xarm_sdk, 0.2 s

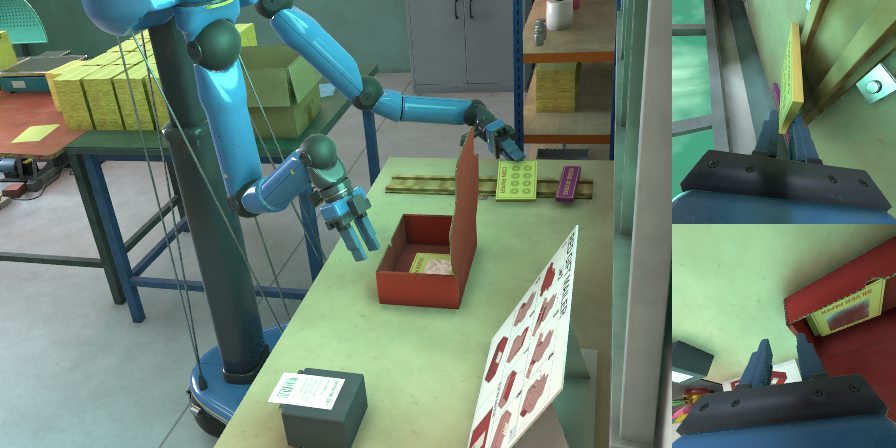R 405 -407 135, 38 -18 -91, 43 90 0, 36. L 701 190 58, 56 -76 -33, 1 41 -91, 19. Base. Camera 738 -1720 925, -25 85 -47, 97 22 -12
right.set_servo_cartesian([404.8, -406.8, 135.2, -179.7, 24.9, 154.8])
right.set_gripper_position(323)
left.set_servo_cartesian([700.9, 190.5, 58.1, -109.8, 13.8, -148.5])
left.set_gripper_position(173)
base.move(0.0, 0.0, 0.0)

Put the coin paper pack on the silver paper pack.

right.set_servo_cartesian([404.8, -406.9, 135.3, -179.7, 24.9, 154.8])
left.set_servo_cartesian([701.0, 190.6, 58.4, -109.8, 13.9, -148.5])
left.set_gripper_position(0)
base.move(-0.1, 0.2, 0.0)
